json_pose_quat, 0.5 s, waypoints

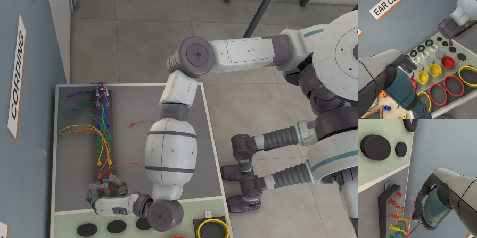R 833 155 86, 32 -84 -44, 94 35 0, 0, tips 25 48 133, 27 68 136, 9 56 79. L 435 518 253, 0 0 -100, -100 0 0, 119, tips 21 14 152, 30 -130 154, 6 -130 154. Base. Camera 805 437 1068, -22 -44 -87, -98 11 19
{"right": {"position": [0.833, 0.155, 0.086], "rotation": [0.436, 0.481, 0.697, -0.304], "gripper": 0.000, "thumb": [0.025, 0.048, 0.133], "index": [0.027, 0.068, 0.136], "middle": [0.009, 0.056, 0.079]}, "left": {"position": [0.435, 0.518, 0.253], "rotation": [0.000, -0.707, 0.707, 0.000], "gripper": 0.119, "thumb": [0.021, 0.014, 0.152], "index": [0.030, -0.130, 0.154], "middle": [0.006, -0.130, 0.154]}, "base": [0.000, 0.000, 0.000]}

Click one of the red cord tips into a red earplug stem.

{"right": {"position": [0.836, 0.164, 0.062], "rotation": [0.472, 0.443, 0.703, -0.296], "gripper": 0.001, "thumb": [0.025, 0.054, 0.129], "index": [0.028, 0.061, 0.132]}, "left": {"position": [0.435, 0.518, 0.252]}, "base": [0.000, 0.001, 0.000]}
